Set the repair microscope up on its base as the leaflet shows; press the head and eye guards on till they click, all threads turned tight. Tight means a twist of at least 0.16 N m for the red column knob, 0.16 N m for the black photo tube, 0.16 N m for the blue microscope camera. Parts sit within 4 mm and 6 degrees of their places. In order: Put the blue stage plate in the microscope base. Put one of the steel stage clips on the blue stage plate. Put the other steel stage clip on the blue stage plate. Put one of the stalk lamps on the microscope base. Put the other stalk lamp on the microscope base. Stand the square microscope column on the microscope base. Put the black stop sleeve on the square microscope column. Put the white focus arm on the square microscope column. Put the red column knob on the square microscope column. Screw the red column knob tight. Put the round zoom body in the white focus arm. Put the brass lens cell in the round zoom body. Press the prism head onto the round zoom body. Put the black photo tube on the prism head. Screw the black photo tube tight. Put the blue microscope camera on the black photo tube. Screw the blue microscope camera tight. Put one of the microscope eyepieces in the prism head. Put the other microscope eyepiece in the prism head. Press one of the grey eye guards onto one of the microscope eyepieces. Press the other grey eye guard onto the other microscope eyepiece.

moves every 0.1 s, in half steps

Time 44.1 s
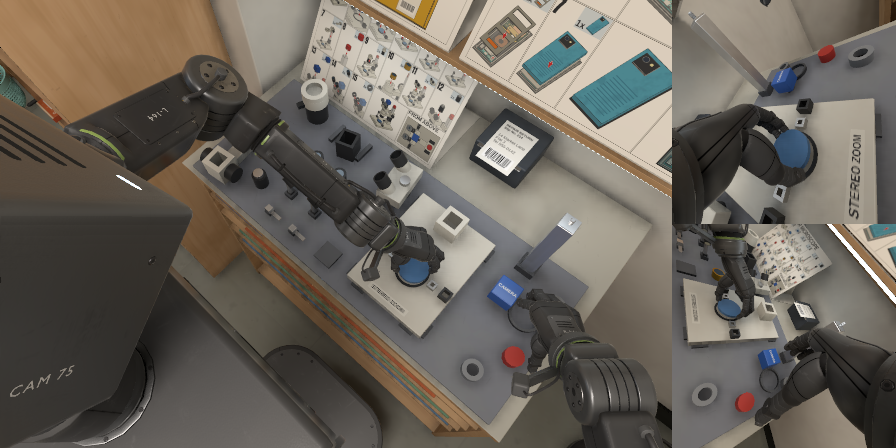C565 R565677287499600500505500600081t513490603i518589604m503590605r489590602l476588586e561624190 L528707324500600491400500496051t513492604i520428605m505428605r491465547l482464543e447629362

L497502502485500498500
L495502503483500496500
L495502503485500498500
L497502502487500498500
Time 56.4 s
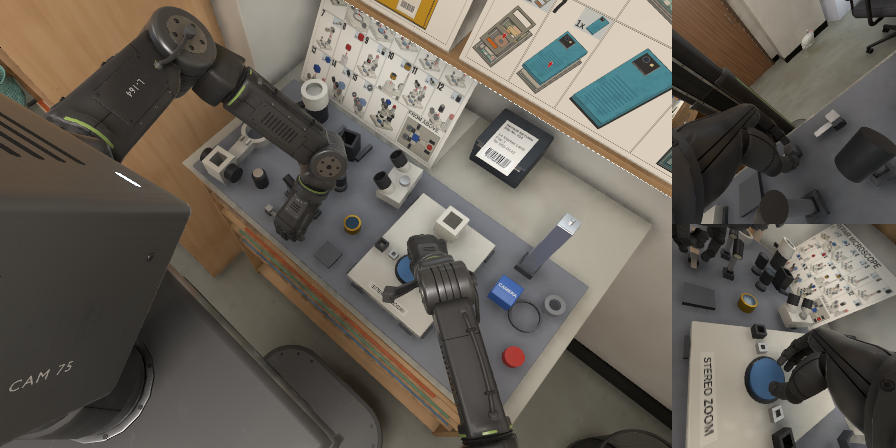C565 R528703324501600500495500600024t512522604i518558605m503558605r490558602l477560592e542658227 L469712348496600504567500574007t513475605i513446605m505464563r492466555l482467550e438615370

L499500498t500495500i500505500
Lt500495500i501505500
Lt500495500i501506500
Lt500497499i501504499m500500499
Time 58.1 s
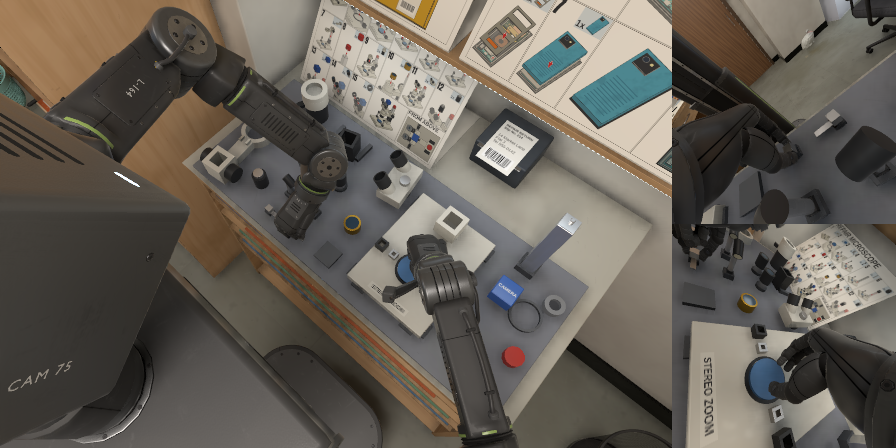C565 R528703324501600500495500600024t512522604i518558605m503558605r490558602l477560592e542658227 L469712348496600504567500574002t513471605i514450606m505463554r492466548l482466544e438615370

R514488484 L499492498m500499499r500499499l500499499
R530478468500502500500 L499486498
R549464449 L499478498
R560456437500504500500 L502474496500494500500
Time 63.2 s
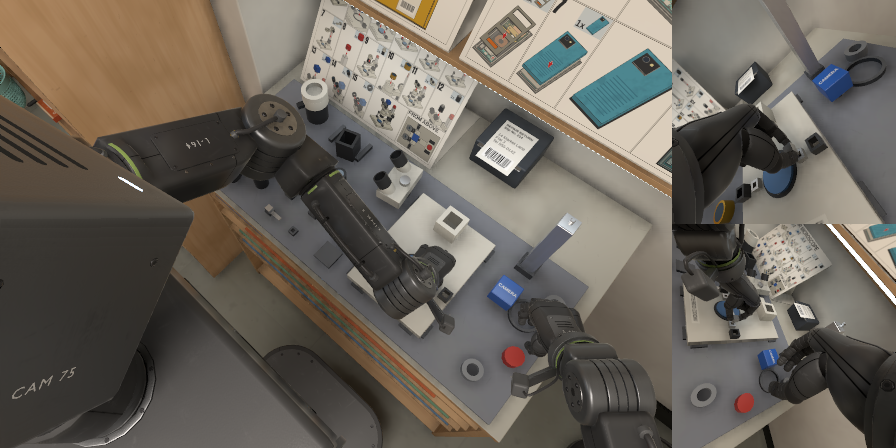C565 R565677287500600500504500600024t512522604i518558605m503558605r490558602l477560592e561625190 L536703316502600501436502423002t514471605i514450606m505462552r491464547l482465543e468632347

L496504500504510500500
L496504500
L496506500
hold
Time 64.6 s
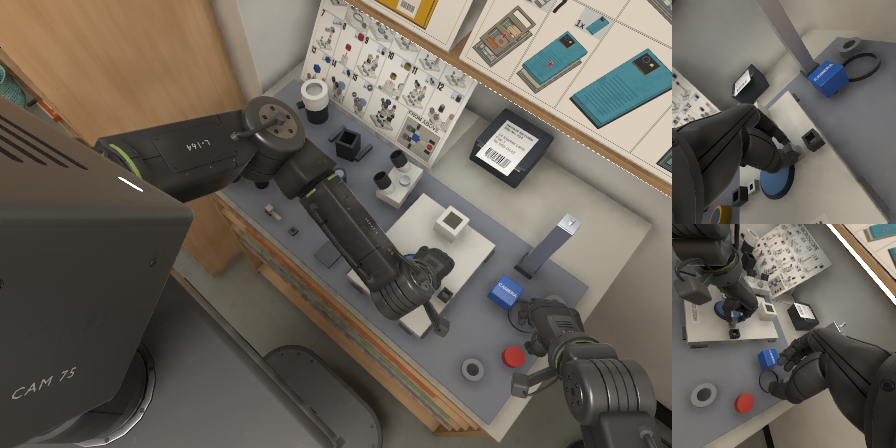C565 R565677287500600500504500600024t512522604i518558605m503558605r490558602l477560592e561625190 L536705317502600502433503426002t514471605i514450606m505462552r491464547l482465543e468633347

L497508499
L498508501
L497506499
L497504499
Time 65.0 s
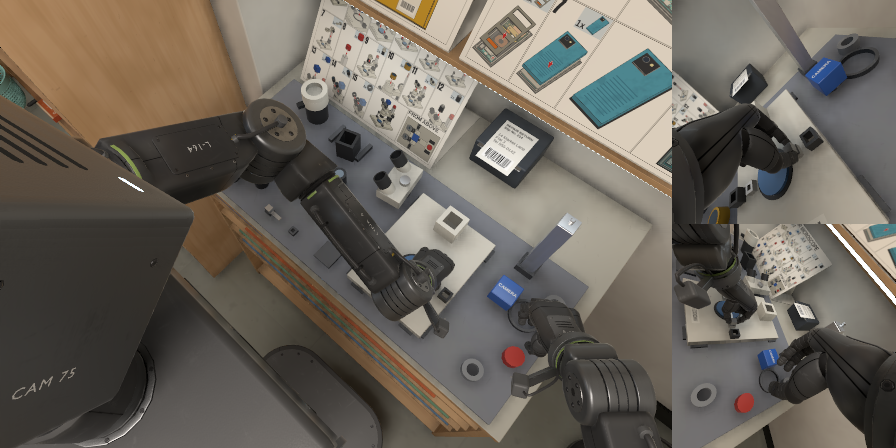C565 R565677287500600500504500600024t512522604i518558605m503558605r490558602l477560592e561625190 L536707317501600503432503426002t514471605i514450606m505462552r491464547l482465543e468634346

Lt501491497i501511496
hold
hold
hold
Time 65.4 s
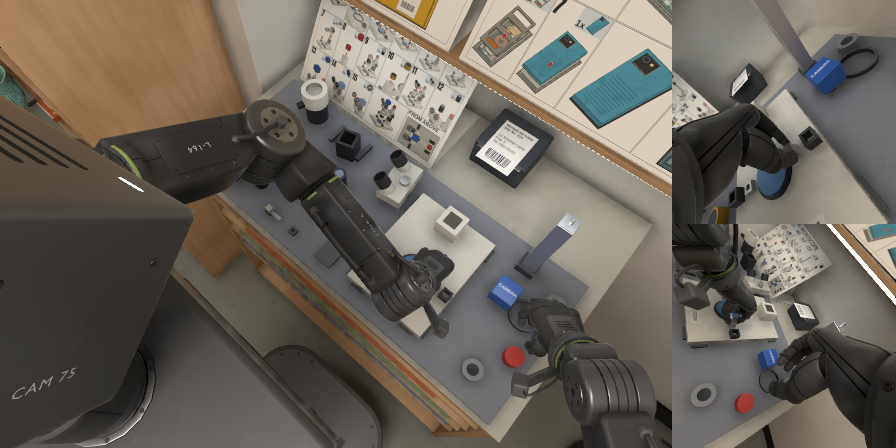C565 R565677287500600500504500600024t512522604i518558605m503558605r490558602l477560592e561625190 L536707317501600503432503426002t514472605i513451606m505462552r491464547l482465543e468634346

Lt501495499i501505498
L497500499t500499500i500499500
Lt500501500
L498498501t500502500i500499500
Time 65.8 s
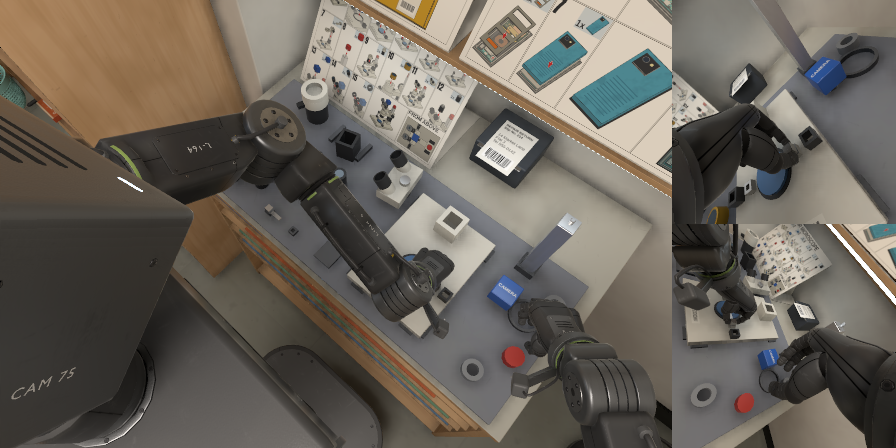C565 R565677287500600500504500600024t512522604i518558605m503558605r490558602l477560592e561625190 L536707316501600503432503426004t514473605i513449606m505462552r491464547l482465543e468634346

Lt500502500i500498500
L498492501t500503500i500497500
L497476499t500508500i500492500m500501504r500500502l500501502e504486507
L494460499t499510500i499489500m500501503r500501503e507474515
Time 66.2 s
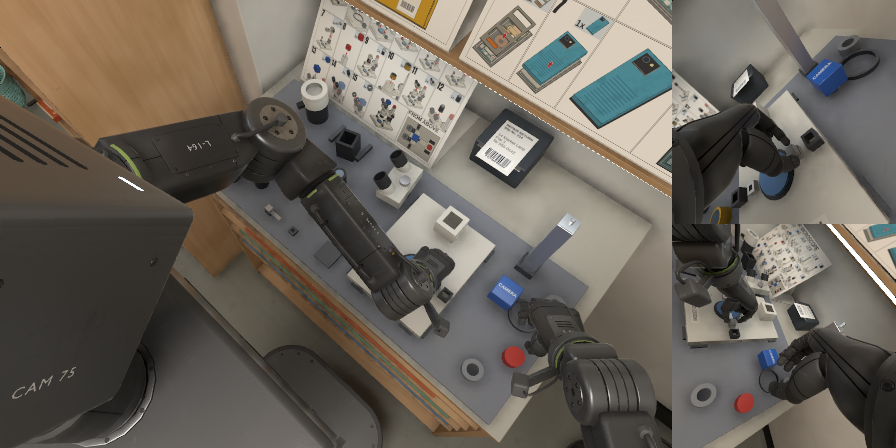C565 R565677287500600500504500600024t512522604i518558605m503558605r490558602l477560592e561625190 L536705317501600503432503426012t514478605i513444606m505463554r491464548l481465544e468633346

L479458501m500501506r500502506l501502505e510456524
L458466507m500501506l500501502e508442533
L429478515501500502500m500500505r500500503l501502503e501436539
L407490520m500500504r500500502l501501502e494432544
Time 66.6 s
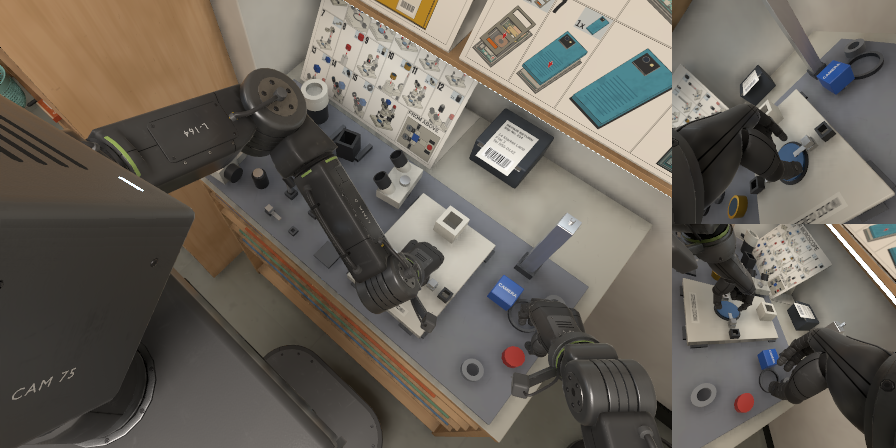C565 R565677287500600500504500600024t512522604i518558605m503558605r490558602l477560592e561625190 L529700318501600503432503427021t513484605i512437606m505464560r491466553l482467548e469625352

L385498523e488434542
L373504526500498504500r500500502e483436541
L366508530l500500501e478444537
L365510533e473452536
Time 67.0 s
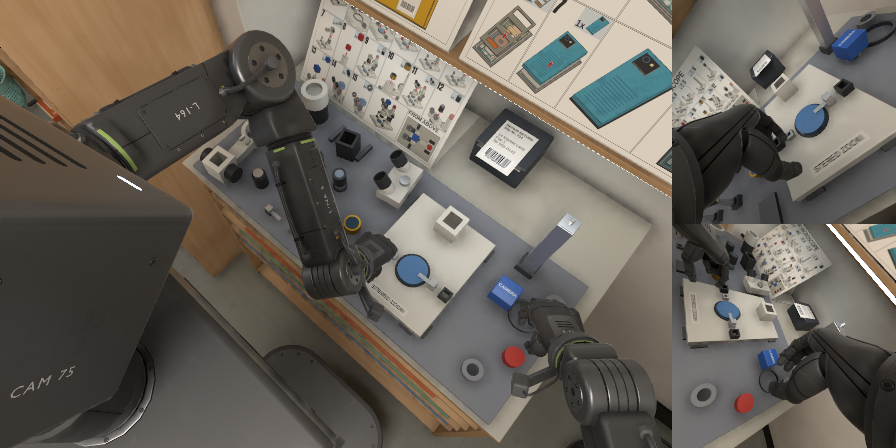C565 R565677287500600500504500600024t512522604i518558605m503558605r490558602l477560592e561625190 L508700323501600503432503426021t513485605i512437606m505464562r491466555l482468549e467614359

L365510540e461464536
L368510548500500504500l500499501e442474540
L371512558e402492551
L378512565e356508555
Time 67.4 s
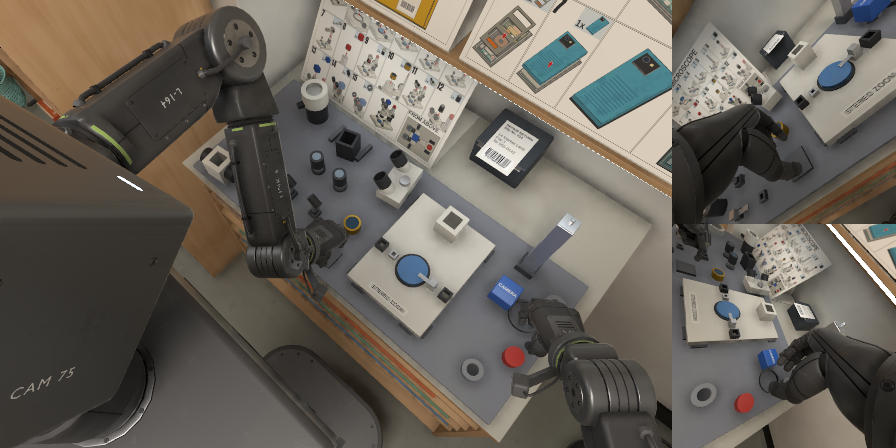C565 R565677287500600500504500600024t512522604i518558605m503558605r490558602l477560592e561625190 L487702331499600504432502426022t513485605i512437606m505464562r491466555l482467550e457610366

L383512574499498503500e323508552
L390512581499498503500e311502536
L397512589e312488519
L404512589501500502500e320484500
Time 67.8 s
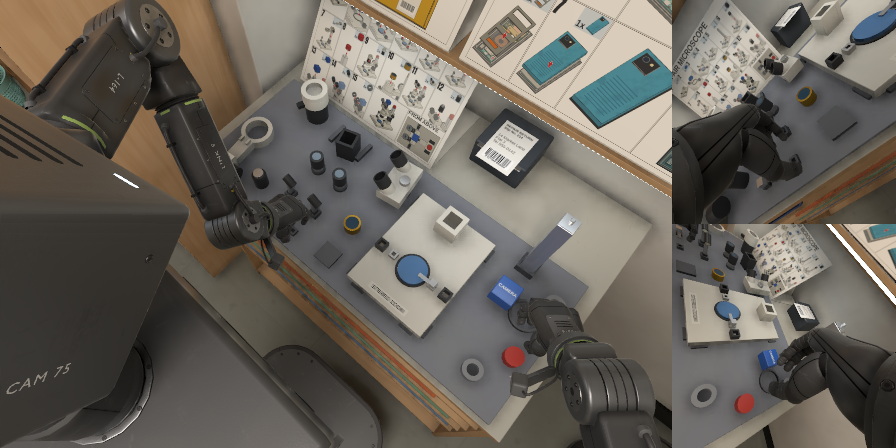C565 R565677287500600500504500600024t512522604i518558605m503558605r490558602l477560592e561625190 L469704346498600503433501426022t513485605i512437606m505464562r491466555l482467550e427611373

L416510584501500502500e336484485
L427508573e361488475
L444506558501500502500e392492473
L458502542e424494476
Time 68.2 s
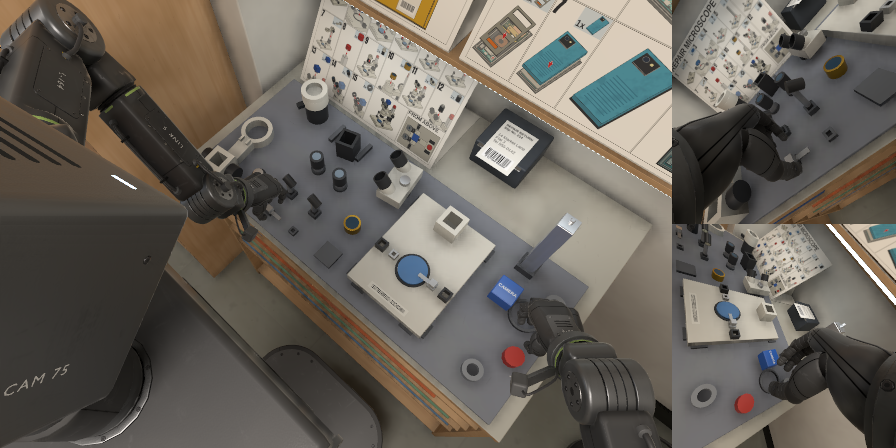C565 R565677287500600500504500600024t512522604i518558605m503558605r490558602l477560592e561625190 L458706358496600503433500426022t513485605i512437606m505464562r491466555l482467550e402608370

L473502526e455498483
hold
hold
hold
hold
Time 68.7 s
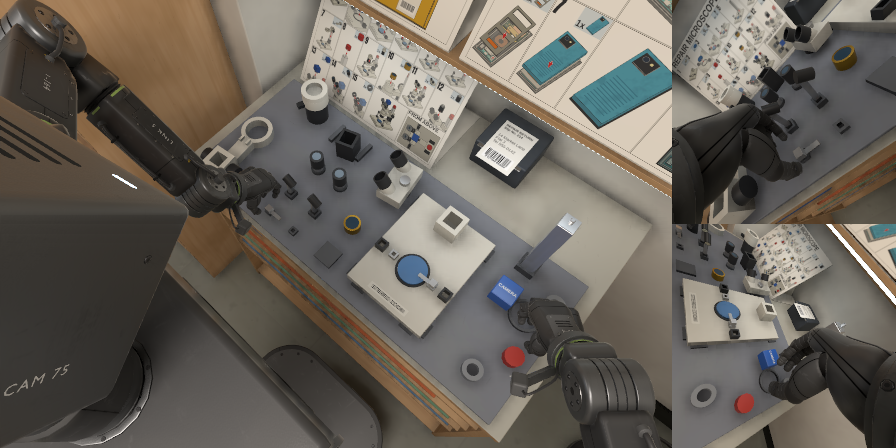C565 R565677287500600500504500600024t512522604i518558605m503558605r490558602l477560592e561625190 L455706360496600503433500426022t513485605i512437606m505464562r491466555l482467550e396608368

hold
hold
L501500497
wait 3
L499498498
hold
hold
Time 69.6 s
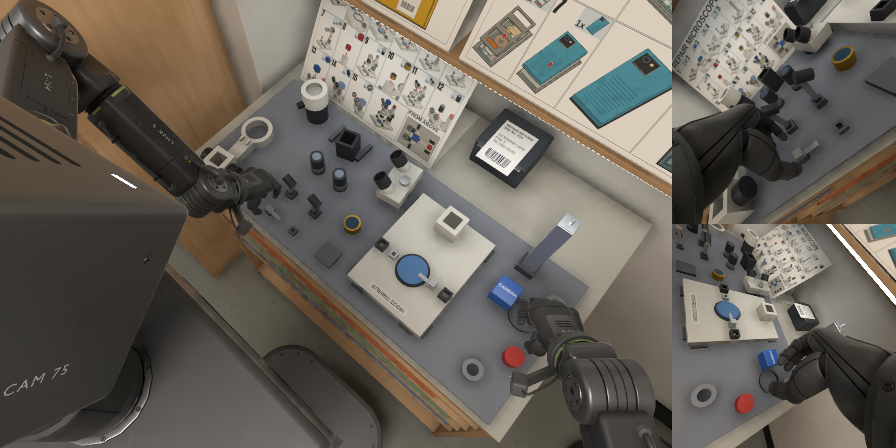C565 R565677287500600500504500600024t512522604i518558605m503558605r490558602l477560592e561625190 L456706360496600503433500426022t513485605i512437606m505464562r491466555l482467550e396608368

L499512498t500494500i500507500
L499526498500502500500e502522496
L499532498t500494500i500507500e501526494
L499526498t500494500i501507500e500526493
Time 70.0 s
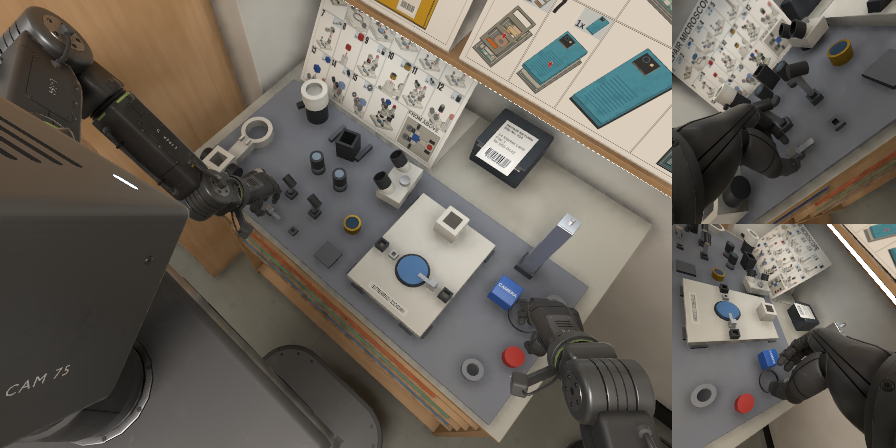C565 R565677287500600500504500600024t512522604i518558605m503558605r490558602l477560592e561625190 L456710360496600503432500427012t513479605i512443606m506464562r491466555l482467550e396611368

L499516498t500495500i501507500
R499500498 Lt500495500i501507500
L499502498t500495500i501507500
Lt500494500i501507500
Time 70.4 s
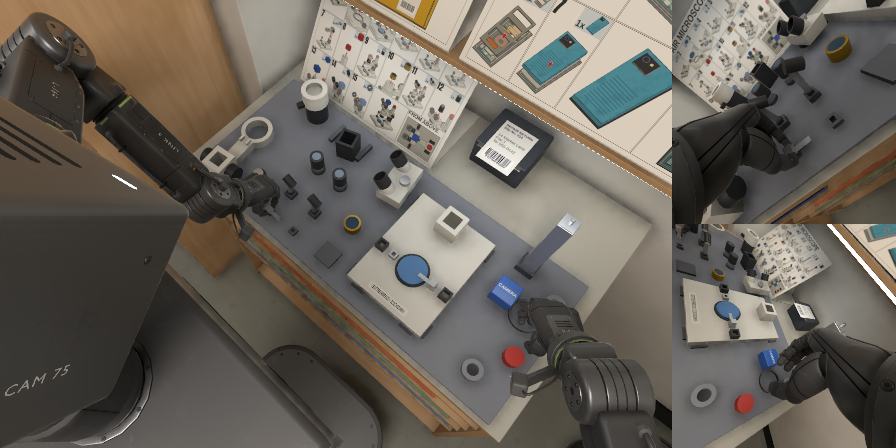C565 R565677287500600500504500600024t512522604i518558605m503558605r490558602l477560592e561625190 L456712360496600503432500427004t513474605i513450606m506464562r491466555l482467550e397613367

Lt500498499i500503499
Lt500494498i501508497l500500499
Lt501490497i502513495m500500497r500500497l501500498
Lt501489497i502511496
